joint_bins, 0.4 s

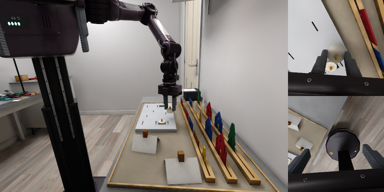R joints 145 -10 -133 96 -29 48 -158, 438 69 378, 0 0 -100, 0 -100 0, 110. L joints 72 110 -118 111 -45 -9 19, 193 508 88, 0 0 -100, 92 39 0, 34. Torso joints 837. Base. Camera 739 104 349, -87 41 -27, 45 89 -7

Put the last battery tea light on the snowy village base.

129 128 128 127 128 130 128 255 121 169 103 117 158 145 140 75 125 128 128 128
